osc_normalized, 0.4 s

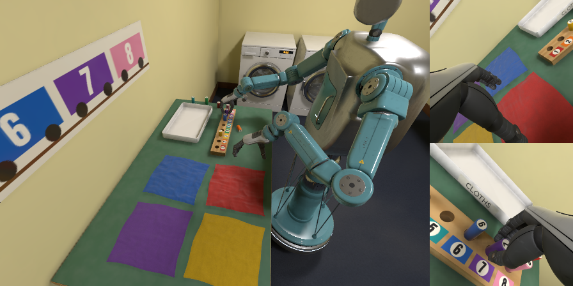R 576 -263 60, 1 0 -100, 100 0 1, 19, tips 15 31 125, 21 65 126, 4 65 126. L 402 242 193, 0 0 -100, -100 0 0, 96, tips 15 12 123, 21 -106 124, 4 -106 125. Base. Camera 421 899 818, 15 -74 -66, -98 -20 1

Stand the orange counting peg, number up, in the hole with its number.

[0.000, 0.000, 0.000, 0.000, 0.000, 0.000, 0.25, 0.000, -0.052, -0.001, 0.000, 0.045, 0.001, 0.000, 0.047, 0.001, 0.000, 0.000, 0.000, 0.000, 0.000, 0.000, -1.00, 0.000, 0.000, 0.000, 0.000, 0.000, 0.000, 0.000, 0.000, 0.000, 0.000, 0.000, 0.000]
